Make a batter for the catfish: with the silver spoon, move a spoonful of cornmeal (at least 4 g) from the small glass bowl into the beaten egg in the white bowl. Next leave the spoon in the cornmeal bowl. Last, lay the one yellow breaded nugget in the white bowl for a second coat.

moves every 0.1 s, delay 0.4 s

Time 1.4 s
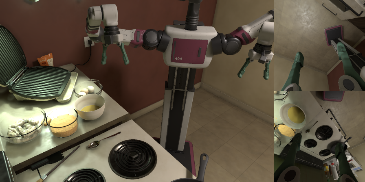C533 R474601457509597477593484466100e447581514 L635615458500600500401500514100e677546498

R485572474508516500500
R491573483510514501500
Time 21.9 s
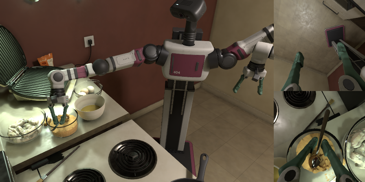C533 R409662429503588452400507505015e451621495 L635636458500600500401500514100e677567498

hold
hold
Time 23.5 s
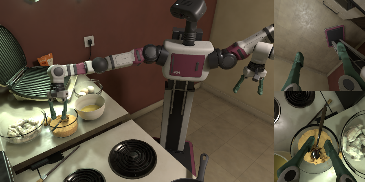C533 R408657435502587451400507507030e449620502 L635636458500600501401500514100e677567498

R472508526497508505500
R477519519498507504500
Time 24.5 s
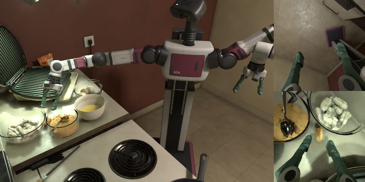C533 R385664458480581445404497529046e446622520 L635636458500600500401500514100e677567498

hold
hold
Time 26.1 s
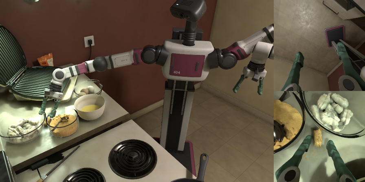C533 R384671453473577443406493534046e447628519 L635636458500600500401500514100e677567498

R499503497
hold
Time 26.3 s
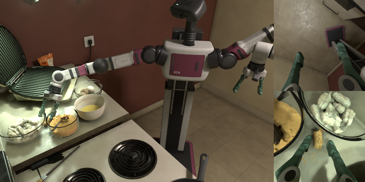C533 R383673451473578443406493534046e448629514 L635636458500600500401500514100e677567498

hold
R500500500500500500472
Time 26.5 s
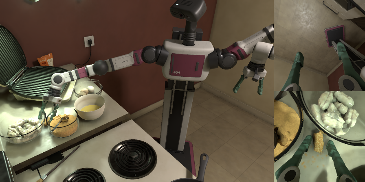C533 R383675449473578443406493534046e449630511 L635636458500600500401500513100e677567498

hold
hold
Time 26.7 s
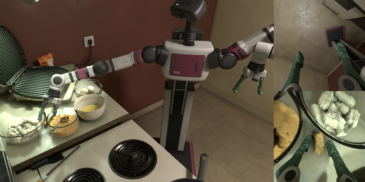C533 R382676449473578443406493534046e449630509 L635636458500600500401500514100e677567498

hold
hold
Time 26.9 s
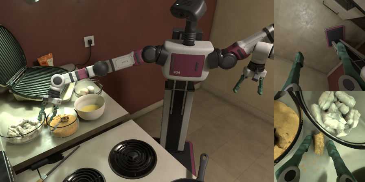C533 R382676449473578443406493534046e449630509 L635636458500600500401500514100e677567498

hold
hold
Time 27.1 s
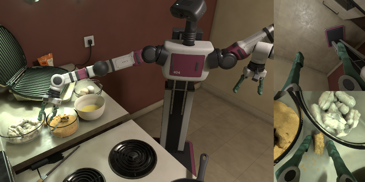C533 R382676449473578443406493534045e449630509 L635636458500600500401500514100e677567498

R500501500500500500497
hold
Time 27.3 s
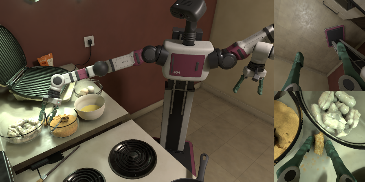C533 R382676449473578443406493534031e449630509 L635636458500600500401500514100e677567498

R500499502501500500500
R501496506502500501500
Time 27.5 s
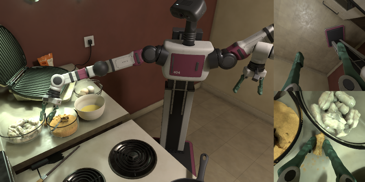C533 R382676449473577443406493534020e449630509 L635636458500600500401500514100e677567498

R502493512504498501500
R502490517505497502500
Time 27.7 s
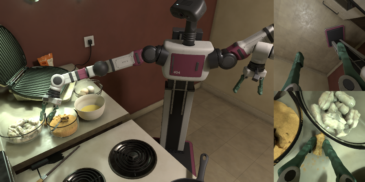C533 R382676449473577443406493534020e449630509 L635636458500600500401500514100e677567498

R503489518506497502500
R503489517506497502500
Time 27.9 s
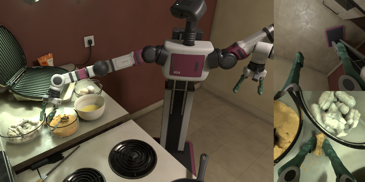C533 R382676449473578443406492534019e449630509 L635636458500600500401500514100e677567498

R503491513505498501500
R502495508503499500500
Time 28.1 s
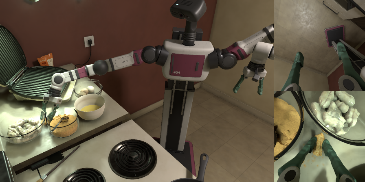C533 R383675451473579445406491533018e448629513 L635636458500600501401500514100e677567498

hold
hold
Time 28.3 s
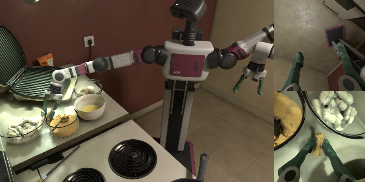C533 R383672455473581448406487530018e447627518 L635636458500600500401500514100e677567498

hold
hold
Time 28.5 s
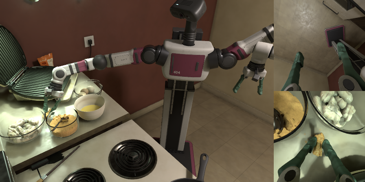C533 R384670459473583451405485528018e447625521 L635636458500600500401500514100e677567498

hold
hold
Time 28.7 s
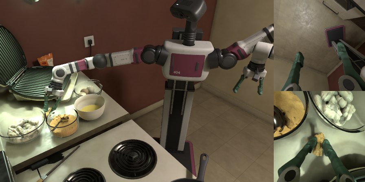C533 R384670459473583452405485528018e447624522 L635636458500600500401500514100e677567498

hold
hold
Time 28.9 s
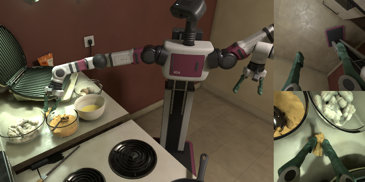C533 R384670459473583452405485528018e447624522 L635636458500600500401500514100e677567498

hold
hold
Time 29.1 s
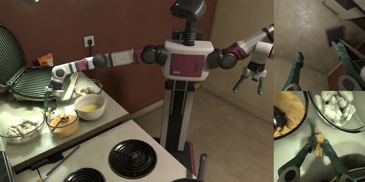C533 R384670459473583452405485528018e447624521 L635636458500600500401500514100e677567498

R502494504502499500500
R504487508504499499500
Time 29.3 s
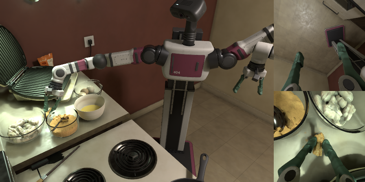C533 R384670459473583452405485528018e447624521 L635636458500600500401500513100e677567498

R507477513506499497500
R512469517509498496500
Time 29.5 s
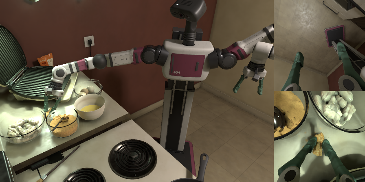C533 R384670459473583452405485528018e447624521 L635636458500600500401500513100e677567498

R519466515510498495500
R526467511510497494500
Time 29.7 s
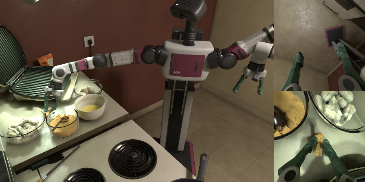C533 R385669460473584453405485527018e447623522 L635636458500600500401500513100e677567498

R534471504510496493500
R540477498510497492500
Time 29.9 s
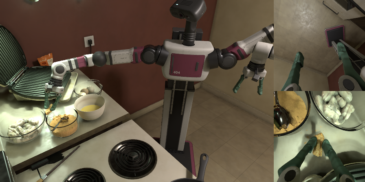C533 R386664462475586456404486526018e446619524 L635636458500600500401500514100e677567498

R545484496509497492500
R547491495508496492500
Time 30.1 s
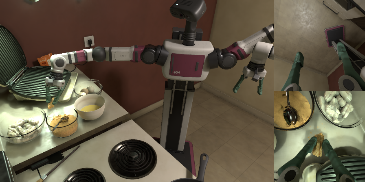C533 R390657466479590462404487523018e446613525 L635636458500600500401500514100e677567498

R549499496508496492500
R548506496508496492500
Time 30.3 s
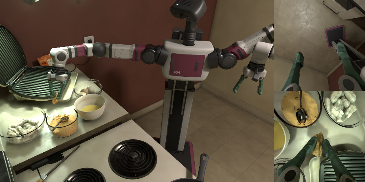C533 R397650467484594469402490519018e446607526 L635636458500600500401500514100e677567498

R542515497507497493500
R534522498505498494500
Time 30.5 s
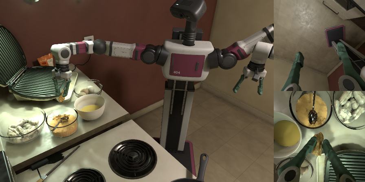C533 R406646466490596475402494517018e447603527 L635636458500600500401500513100e677567498

R524530500504498495500
R515535501503498496500
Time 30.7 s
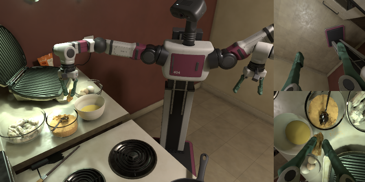C533 R417646465496598481401499514018e447602527 L635636458500600500401500514100e677567498

R510534501502499496500
R507531501501500497500
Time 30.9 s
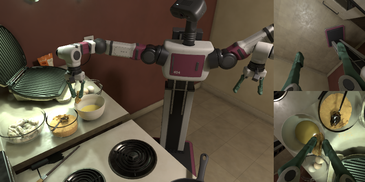C533 R427649464501599487401502511018e447604526 L635636458500600500401500513100e677567498

R505525500
R503518500
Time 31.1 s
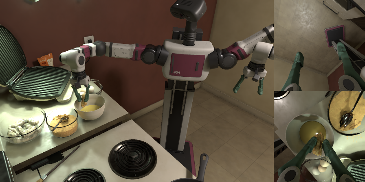C533 R432655464504599490401505510018e446608526 L635636458500600500401500514100e677567498

R502510501
R501505501501500500524
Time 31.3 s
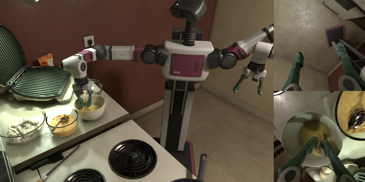C533 R434663464507599492401508509018e446614526 L635636458500600500401500514100e677567498

hold
hold
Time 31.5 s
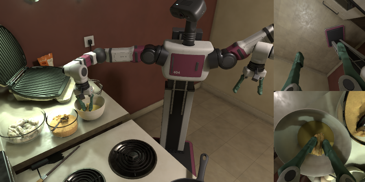C533 R435669464508599492401509510018e446618526 L635636458500600500401500514100e677567498

hold
hold
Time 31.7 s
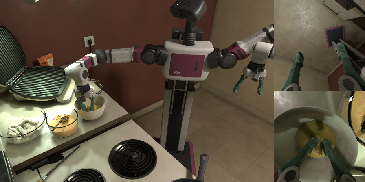C533 R436672464509599492401509510018e446619526 L635636458500600500401500514100e677567498

hold
hold
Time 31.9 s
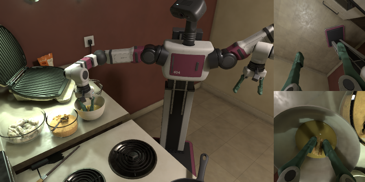C533 R436672464509599493401509510018e446620526 L635636458500600500401500514100e677567498

hold
hold
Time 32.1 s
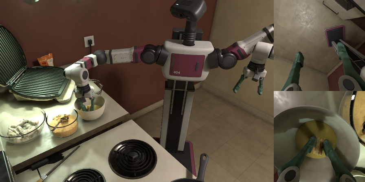C533 R436672464509599493401509510024e446620526 L635636458500600500401500514100e677567498

R500495500
R500489500
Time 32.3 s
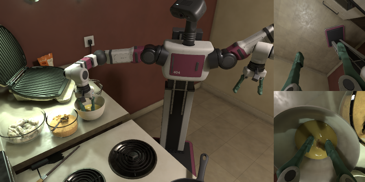C533 R436672464509599493401509510038e446620526 L635636458500600500401500514100e677567498

R501480499
R501472499500500500504
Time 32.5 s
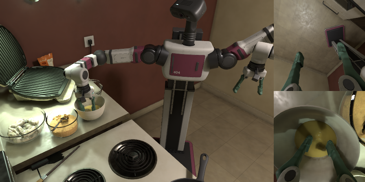C533 R436672464509599493401509510042e446620526 L635636458500600500401500514100e677567498

R501466500
R501463500499500500524
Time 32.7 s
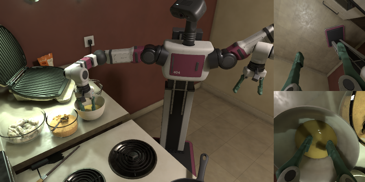C533 R436671464509599493401509510042e446620526 L635636458500600500401500514100e677567498

R501461499
R501459499499500501540
